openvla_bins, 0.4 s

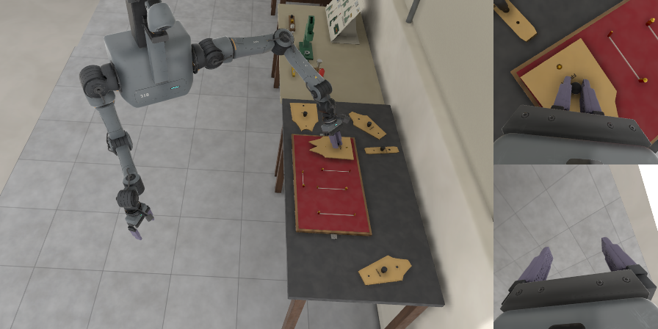R -444 273 1795, 14 66 74, -37 72 -58, 94. L 438 -98 2000, 34 85 42, -73 51 -46, 21. Base. Camera 2315, 5 -63 -77

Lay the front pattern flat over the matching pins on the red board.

128 128 128 128 128 128 255 127 133 134 128 128 128 0 128 128 128
